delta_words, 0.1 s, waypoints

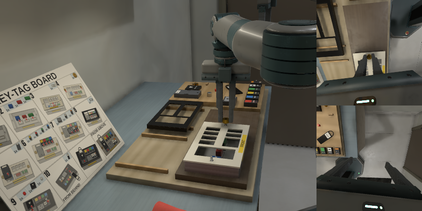R 466 253 1458, 0 100 0, 47 0 88, 128. L 169 377 845, 0 100 0, 96 0 -29, 18. Base. Camera 469, -3 36 93, 100 7 0

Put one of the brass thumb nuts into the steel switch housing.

R away 1 L down 7 tipaway 0 close 18 B500500500
